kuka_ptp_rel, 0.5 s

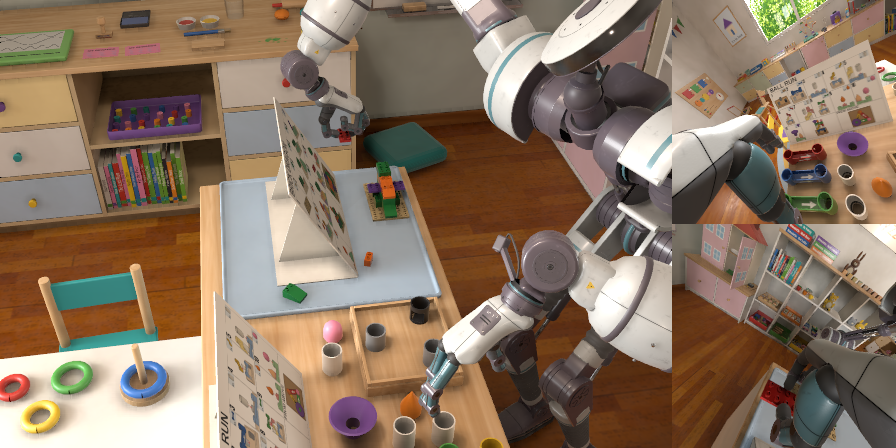R joints 26 128 -38 115 -46 75 15, 322 -614 129, 1 0 -100, -91 42 -1, 13, tips 25 34 134, 26 80 135, 9 55 81. L joints 106 70 -59 126 65 -84 53, 660 299 273, 0 0 -100, -100 0 0, 119, tips 22 14 152, 30 -130 154, 6 -130 154. Torso joints 364. Camera 1243 889 1255, -39 -67 -63, -85 52 -2

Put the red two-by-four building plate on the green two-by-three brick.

R: PTP_REL {A1 -0.55, A2 1.80, A3 2.08, A4 13.55, A5 -1.30, A6 -8.40, A7 10.07}
R: GRIP(0.0)
L: PTP_REL {A1 0.03, A2 -0.03, A3 0.00, A4 0.06, A5 -0.02, A6 -0.06, A7 0.06}
